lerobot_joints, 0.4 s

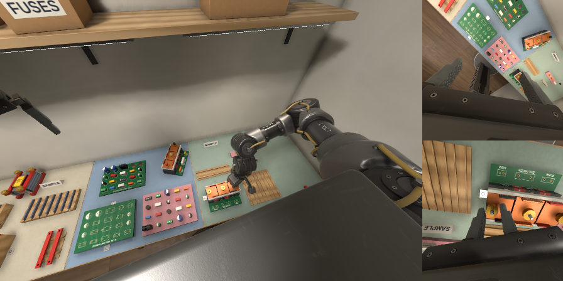R joints 67 37 -110 123 -70 -34 157, 327 -238 101, 0 0 -100, -28 96 0, 28. L joints 152 36 -129 120 -70 42 -166, 421 290 558, 0 0 -100, 50 -87 0, 110. Torso joints 926. Base. Head -20 52. Camera 121 -26 795, 58 -21 -79, -34 -94 0
{"right_j1.pos": 66.7, "right_j2.pos": 36.7, "right_j3.pos": -109.8, "right_j4.pos": 122.7, "right_j5.pos": -70.3, "right_j6.pos": -33.7, "right_j7.pos": 157.2, "right_grip.pos": 25, "left_j1.pos": 151.9, "left_j2.pos": 36.4, "left_j3.pos": -128.8, "left_j4.pos": 120.1, "left_j5.pos": -69.6, "left_j6.pos": 42.2, "left_j7.pos": -165.7, "left_grip.pos": 100, "t1.pos": 926.2, "forward.pos": 0.0, "left.pos": 0.0, "turn_left.pos": 0.0, "pan.pos": -20.1, "tilt.pos": 52.0}

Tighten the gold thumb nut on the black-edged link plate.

{"right_j1.pos": 68.4, "right_j2.pos": 36.3, "right_j3.pos": -112.0, "right_j4.pos": 122.9, "right_j5.pos": -68.8, "right_j6.pos": -33.2, "right_j7.pos": 122.1, "right_grip.pos": 25, "left_j1.pos": 151.9, "left_j2.pos": 36.3, "left_j3.pos": -128.9, "left_j4.pos": 119.9, "left_j5.pos": -69.6, "left_j6.pos": 42.3, "left_j7.pos": -165.8, "left_grip.pos": 100, "t1.pos": 925.3, "forward.pos": 0.1, "left.pos": 0.0, "turn_left.pos": 0.0, "pan.pos": -20.1, "tilt.pos": 52.0}
